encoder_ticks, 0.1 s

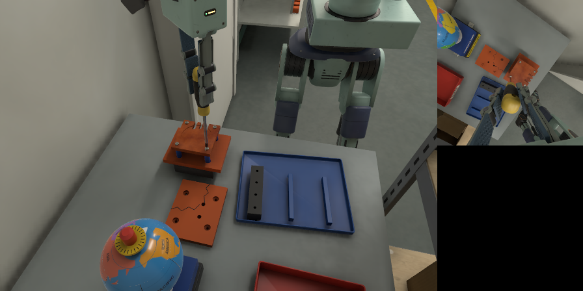R joints 54 37 27 77 -17 69 22, 489 -346 268, 1 -1 -100, -74 -67 0, 32. Torso joints 396. Base. Camera 902 -241 589, -65 -12 -75, -14 99 -3
2660,2470,2351,2925,1855,2833,2298,32,396,0,0,2048

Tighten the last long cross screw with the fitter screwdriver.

2691,2481,2407,2927,1815,2838,2019,23,396,0,0,2048
